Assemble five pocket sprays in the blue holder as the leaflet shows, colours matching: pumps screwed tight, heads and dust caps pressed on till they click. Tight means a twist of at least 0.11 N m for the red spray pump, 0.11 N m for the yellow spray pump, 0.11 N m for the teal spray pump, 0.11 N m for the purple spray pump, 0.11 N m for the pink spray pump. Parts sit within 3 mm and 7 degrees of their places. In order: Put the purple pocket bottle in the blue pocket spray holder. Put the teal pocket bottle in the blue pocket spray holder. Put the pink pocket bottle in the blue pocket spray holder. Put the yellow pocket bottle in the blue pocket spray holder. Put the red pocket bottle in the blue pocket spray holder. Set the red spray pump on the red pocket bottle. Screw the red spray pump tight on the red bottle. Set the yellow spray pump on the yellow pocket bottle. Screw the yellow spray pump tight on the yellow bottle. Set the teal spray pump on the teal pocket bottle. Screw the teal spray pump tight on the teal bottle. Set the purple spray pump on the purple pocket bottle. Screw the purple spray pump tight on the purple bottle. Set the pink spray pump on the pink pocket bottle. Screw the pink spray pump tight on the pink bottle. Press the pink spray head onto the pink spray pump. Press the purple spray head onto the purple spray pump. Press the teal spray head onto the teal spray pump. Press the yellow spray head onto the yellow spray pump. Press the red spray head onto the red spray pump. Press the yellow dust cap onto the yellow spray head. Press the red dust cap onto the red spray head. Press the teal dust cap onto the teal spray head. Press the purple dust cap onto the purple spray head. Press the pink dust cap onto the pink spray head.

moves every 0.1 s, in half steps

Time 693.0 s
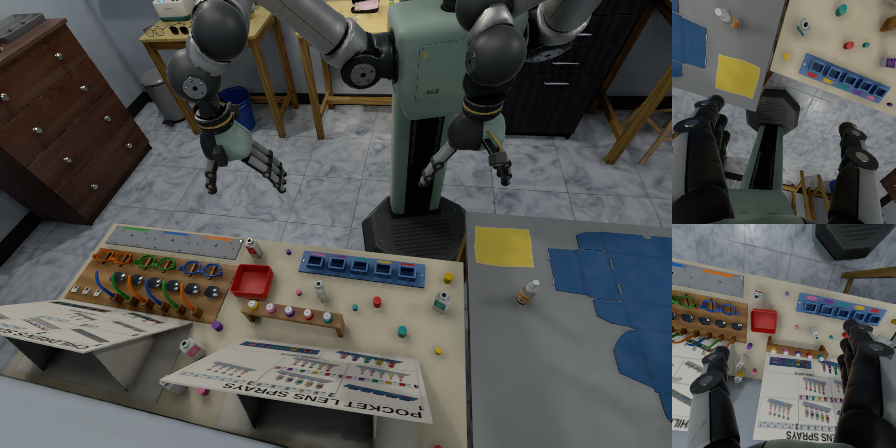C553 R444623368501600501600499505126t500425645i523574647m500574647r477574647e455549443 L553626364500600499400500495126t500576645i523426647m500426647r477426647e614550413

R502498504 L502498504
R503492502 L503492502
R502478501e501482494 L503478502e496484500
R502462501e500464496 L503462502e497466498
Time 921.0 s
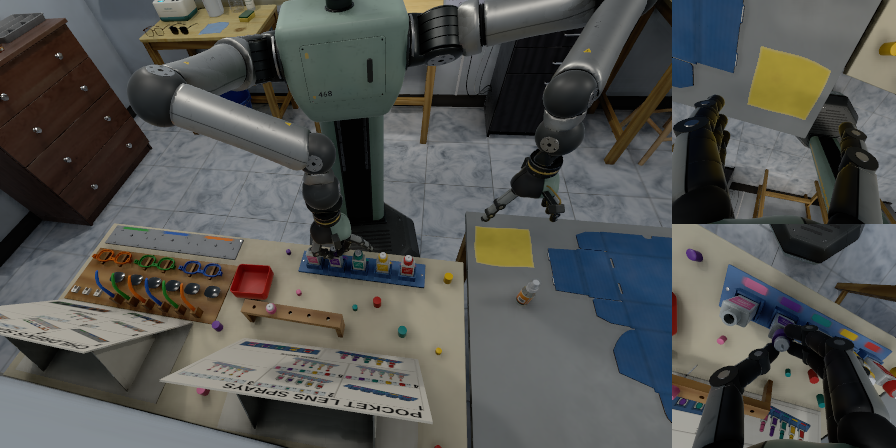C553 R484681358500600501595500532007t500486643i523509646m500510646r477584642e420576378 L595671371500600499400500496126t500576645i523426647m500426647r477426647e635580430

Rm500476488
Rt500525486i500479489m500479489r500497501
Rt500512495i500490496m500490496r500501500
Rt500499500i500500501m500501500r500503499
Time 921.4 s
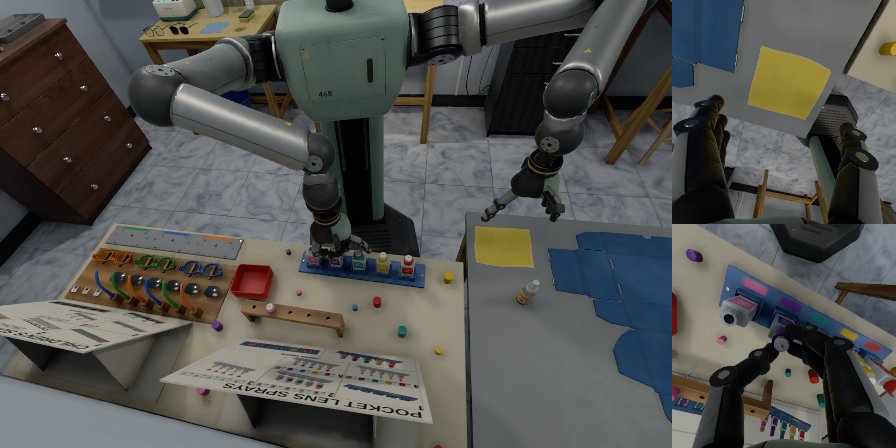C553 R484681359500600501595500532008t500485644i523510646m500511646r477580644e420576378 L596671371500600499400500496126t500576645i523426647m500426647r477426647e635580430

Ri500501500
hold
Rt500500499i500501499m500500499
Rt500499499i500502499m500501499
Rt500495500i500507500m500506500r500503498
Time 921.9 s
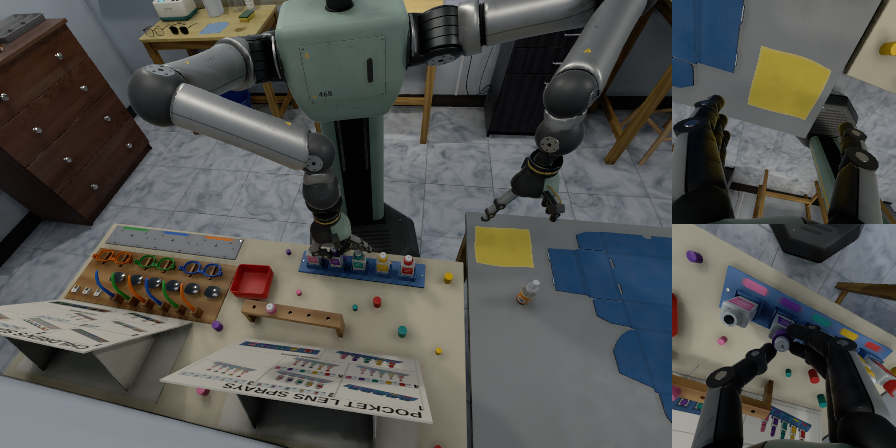C553 R484681359500600501595500532014t500482644i523512646m500514646r477582644e420576378 L596671371500600499400500496126t500576645i523426647m500426647r477426647e635580430

Rt500492501i500512500m500509500r500509494
Rt500491501i500511500m500508500r500511493
Rt500496501i500505500m500504500r500512492
Rt500499500r500512491
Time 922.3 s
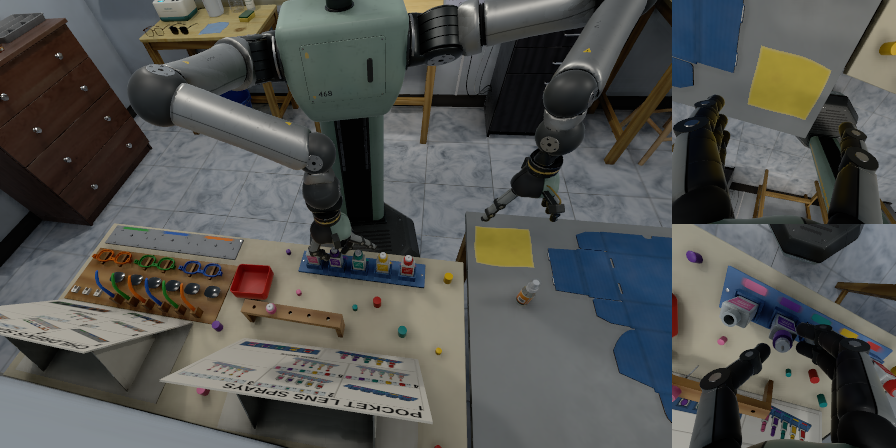C553 R484681359500600501595500532029t500475645i523523646m500522646r477595636e420576378 L596671371500600499400500496126t500576645i523426647m500426647r477426647e635580430

Rt500502500i500499500r500509493
Rr500506495
hold
Rt500499500i500501500m500501500r500501499
R499490502500498500500t500499500
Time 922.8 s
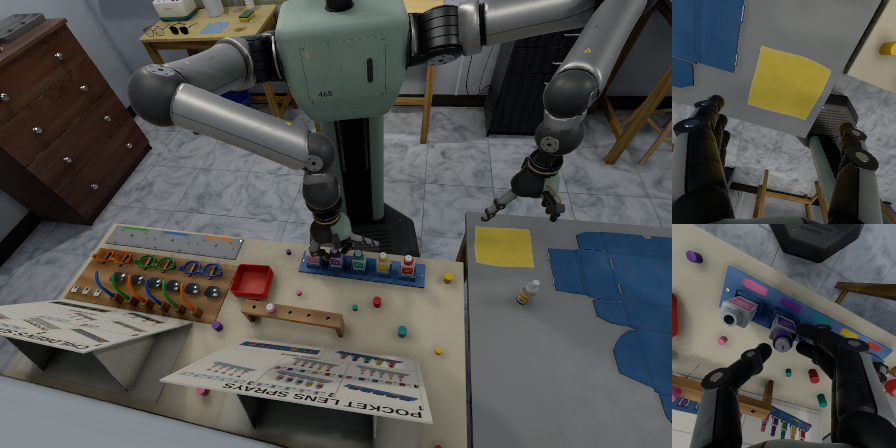C553 R484681359500600501595500532028t500476644i523522646m500522646r477602630e420576378 L596671371500600499400500496126t500576645i523426647m500426647r477426647e635580430

R497476501500494500500e501480506
R492452495500486500500e493462515
R481432488500476500500r500502498
R464430471500466500500
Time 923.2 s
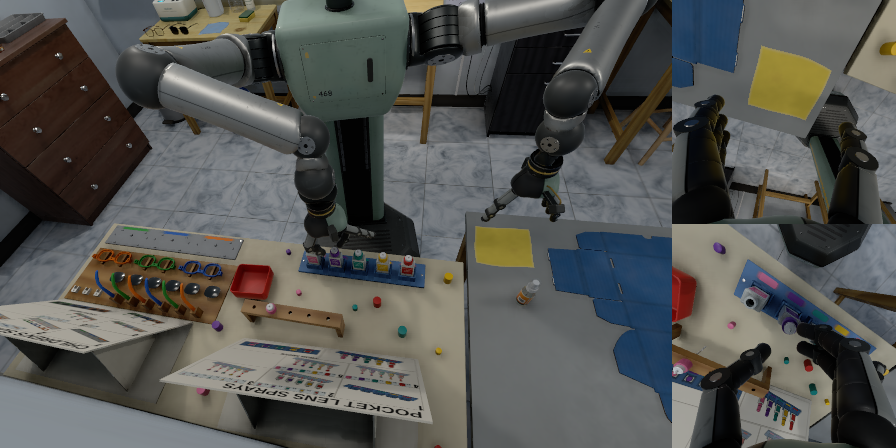C553 R481670356500600501589500545029t500476645i523523646m500523646r477601631e418569382 L596671371500600499400500496126t500576645i523426647m500426647r477426647e635580430

R446446454500460500500
R434468443500454500500
R431490440500452500500
R429506437500452500500
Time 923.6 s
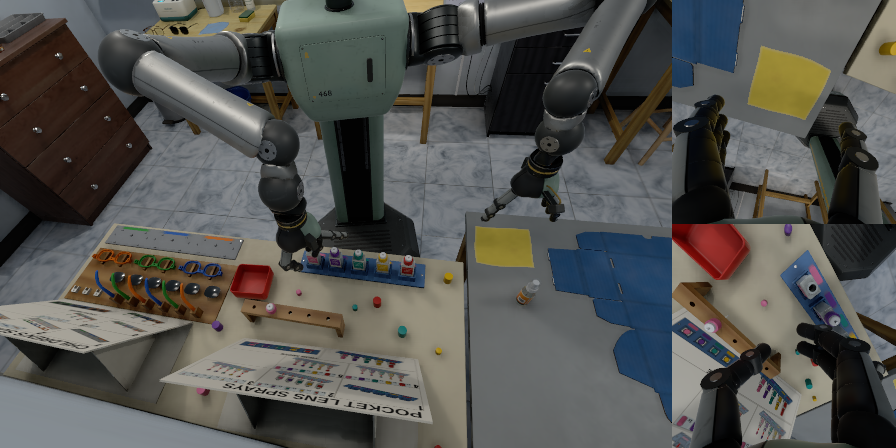C553 R467664343500600501569499572029t500476645i523523646m500523646r477601631e412564386 L595671371500600499400500496126t500576645i523426647m500426647r477426647e635580430

R430516438500454500500
R431524440500458500500
R434530443498464499500e489534488
R444530451497474501500e486548484
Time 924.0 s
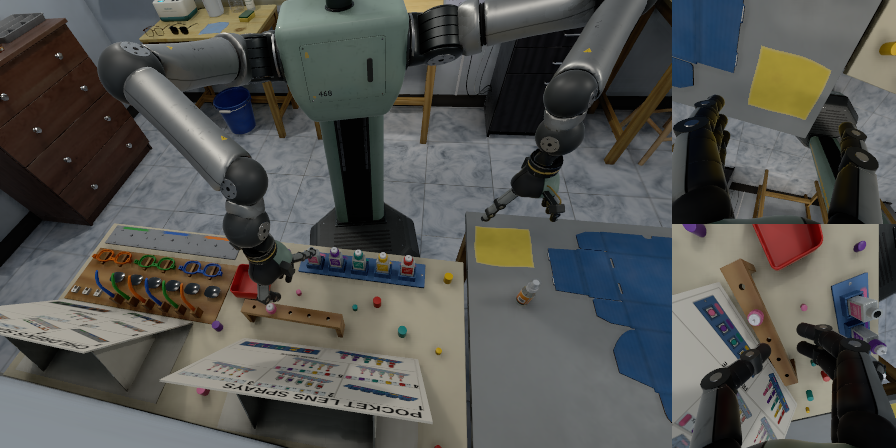C553 R453670330501600501546499589029t500476645i523523646m500523646r477601631e409568385 L596671371500600499400500496126t500576645i523426647m500426647r477426647e635580430

R453530461499486502500
R468524475499494502500
R480516487
R490506496
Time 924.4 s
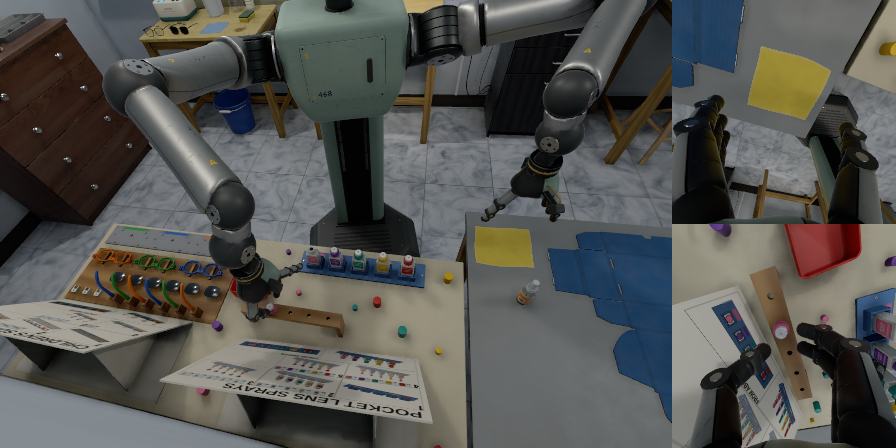C553 R447675325500600501541499591029t500476645i523523646m500523646r477601631e409574383 L596671371500600499400500496126t500576645i523426647m500426647r477426647e635580430

R496502500
hold
hold
hold
hold
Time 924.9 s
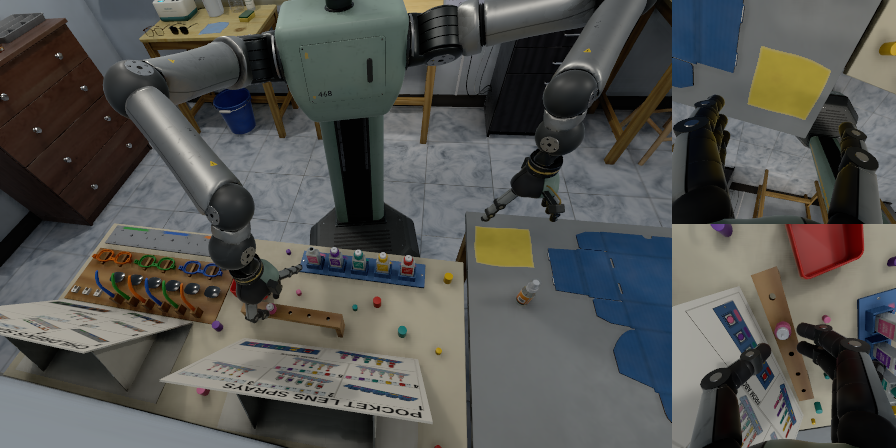C553 R447675324500600501541500591029t500476645i523523646m500523646r477601631e409575382 L596671371500600499400500496126t500576645i523426647m500426647r477426647e635580430

R499512502
R499526502
R499530502
R499524502e498526492
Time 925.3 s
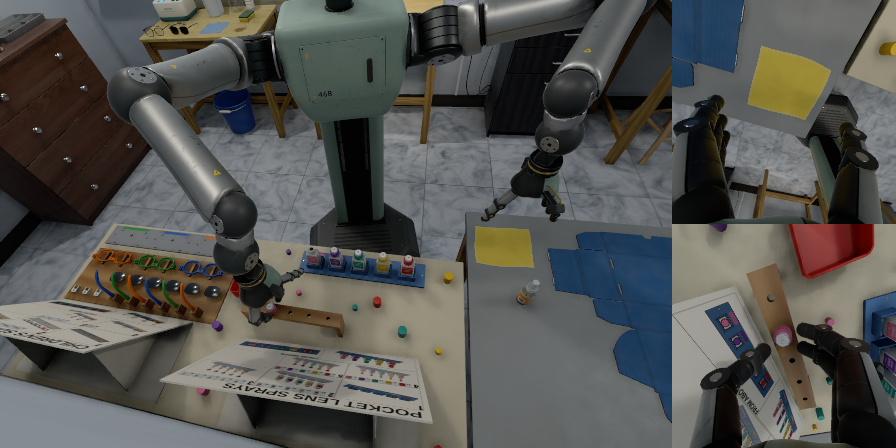C553 R447680324500600501541500591029t500476645i523523646m500523646r477601631e409577381 L596671371500600499400500496126t500576645i523426647m500426647r477426647e635580430

R498516503e494526494
R498508503e496520495
R499502502
R499500502
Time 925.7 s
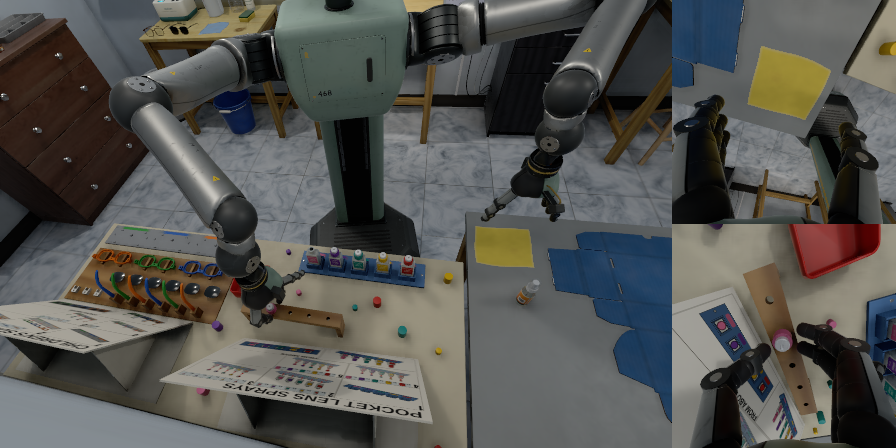C553 R447682324500600501541500591029t500476645i523523646m500523646r477601631e407581381 L595671371500600499400500496126t500576645i523426647m500426647r477426647e635580430

hold
Rt500501500i500499500m500499500r500502498
Rt500504500i500496500m500496500
hold
Rt500504500i500496500m500496500
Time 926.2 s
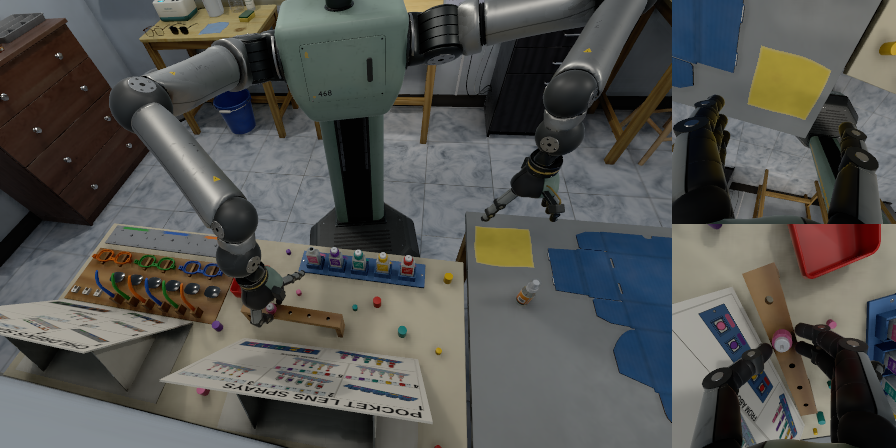C553 R447682324500600501541500591024t500478644i523520646m500520646r477600631e407581381 L596671371500600499400500496126t500576645i523426647m500426647r477426647e635580430

Rt500504500i500496500m500496500
Rt500504500i500496500m500496500
Rt500504500i500496500m500496500
Rt500504500i500496500m500496500
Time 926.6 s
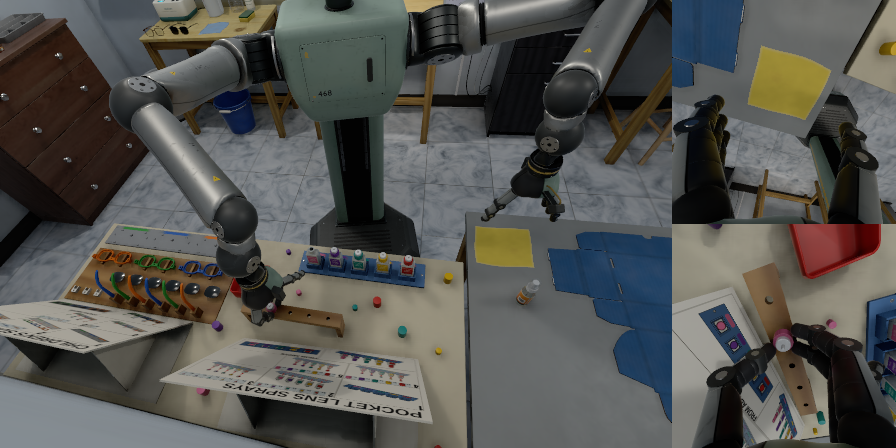C553 R447682324500600501541500591016t500482644i523516646m500516646r477600631e407581381 L596671371500600499400500496126t500576645i523426647m500426647r477426647e635580430

Rt500504500i500496500m500496500
Rt500499500i500496500m500501500
Rt500501500i500501500m500499500
Rt500504499i500499499m500497499r500502498
